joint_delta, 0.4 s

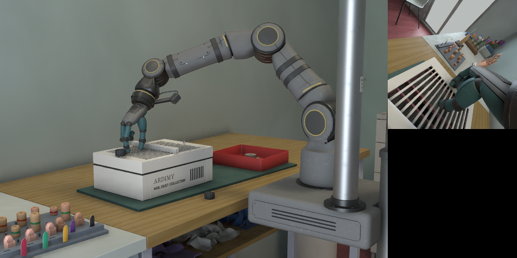R joints 10 37 45 84 11 53 -73, 467 276 125, 0 0 -100, -5 100 0, 25, tips 12 12 104, 14 62 105, 5 36 62. Torso joints 457. Base. Camera -517 1225 385, 63 -76 -15, -77 -63 -1

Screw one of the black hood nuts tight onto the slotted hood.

R456564501403465588452507t500500500i499514500m500500499 B500500500
